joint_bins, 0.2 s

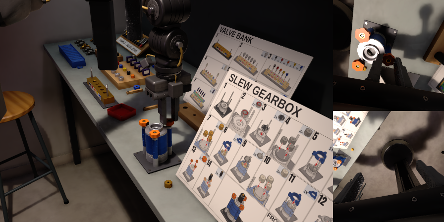R joints 142 6 -96 110 -68 48 -145, 367 -19 444, 0 0 -100, -25 -97 0, 110. L joints 100 54 -114 113 -73 -1 83, 458 379 121, 0 0 -100, 90 43 0, 24. Torso joints 779. Camera 385 -447 567, 7 89 -46, 100 -9 -1

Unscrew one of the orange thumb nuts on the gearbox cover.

128 128 128 128 128 128 128 255 130 127 124 127 131 129 210 0 129
